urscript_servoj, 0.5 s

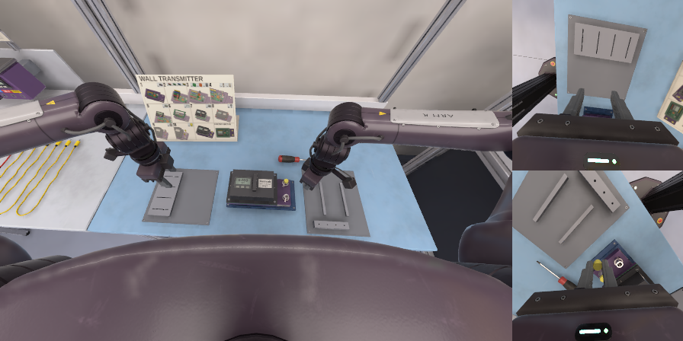R joints 95 50 -111 121 -73 -7 112, 379 -187 141, 1 0 -100, -75 67 -1, 16. L joints 106 69 -115 123 -78 0 53, 384 289 185, 0 0 -100, 100 1 0, 50. Torso joints 864. Base. Head 0 60. Camera 122 1 691, 49 0 -87, 0 -100 0
servoj([1.6582, 0.8693, -1.9430, 2.1196, -1.2786, -0.1189, 1.9534]) # right
rq_move(217) # right
servoj([1.8577, 1.2051, -2.0058, 2.1386, -1.3680, -0.0067, 0.9203]) # left
rq_move(140) # left
set_torso([0.864])
set_base([0.000, 0.000, 0.0000])
set_head([0.0014, 1.0511])

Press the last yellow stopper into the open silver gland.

servoj([1.6218, 0.6150, -1.9822, 2.0807, -1.2133, -0.1537, 2.1594]) # right
rq_move(254) # right
servoj([1.8549, 1.2026, -2.0074, 2.1389, -1.3649, -0.0094, 0.9229]) # left
set_torso([0.865])
set_base([0.000, 0.000, 0.0002])
